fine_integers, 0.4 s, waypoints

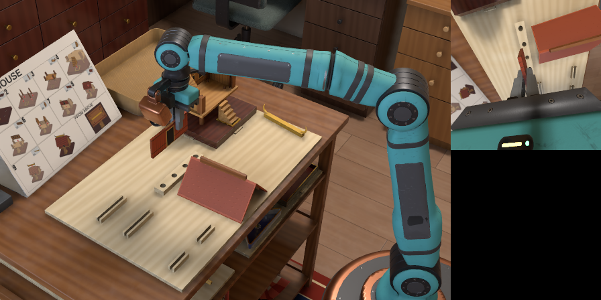R 690 280 1056, 0 1 -100, -100 0 0, 5. Base. Camera -159 1347 2116, 42 -64 -64, -83 -56 2
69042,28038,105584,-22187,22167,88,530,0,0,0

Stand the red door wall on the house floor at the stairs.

71737,12678,111138,-22215,22203,-1,23,-8,-18,-3
